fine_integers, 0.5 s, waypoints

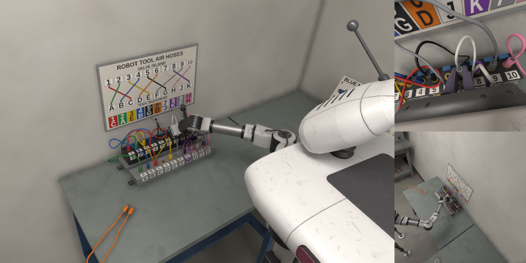R 973 22 116, 77 10 -63, 13 -99 1, 12. Base. Camera -142 542 1025, 69 -41 -60, -47 -88 6
97319,2231,11612,-27861,-1900,-13214,1225,0,0,0

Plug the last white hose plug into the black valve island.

97349,2332,8971,-27927,-1903,-13067,0,11,-1,-1
